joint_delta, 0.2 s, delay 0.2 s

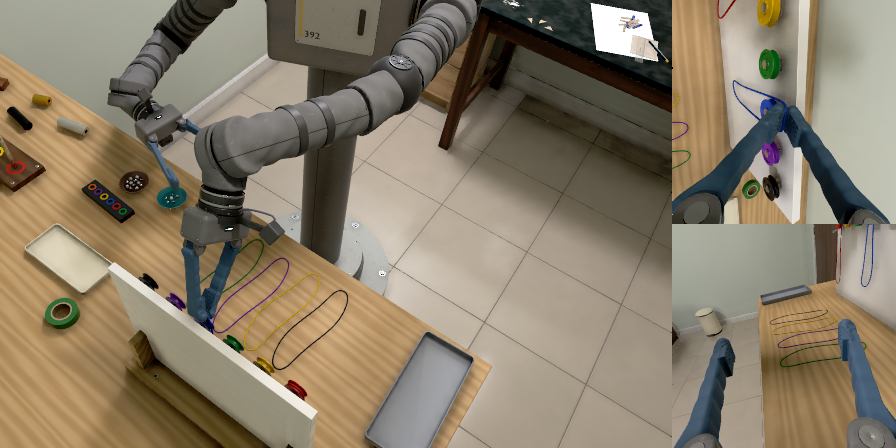R joints -24 35 18 127 124 -63 135, 407 -222 170, 53 83 -14, 84 -54 -1, 124. L joints 96 -10 -84 34 -139 82 -96, 804 -70 307, 61 -5 -79, 68 -48 56, 0. Camera 1189 148 1093, -60 -5 -80, -18 98 8

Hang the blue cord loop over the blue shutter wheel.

R500500500500501500500500 L500485496493497503513501
